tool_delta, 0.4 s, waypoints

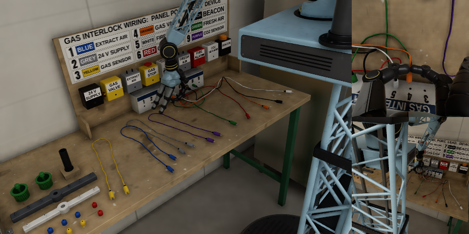R -54 714 1312, 7 100 5, -76 8 -65, 0, tips 0 -13 158, 30 126 155, 0 9 160, -30 125 157. Base. Camera 757, -5 53 85, 100 9 0

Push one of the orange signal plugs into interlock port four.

R494500506500499500500t500502498i500501499m500496497r500500500 B500500500
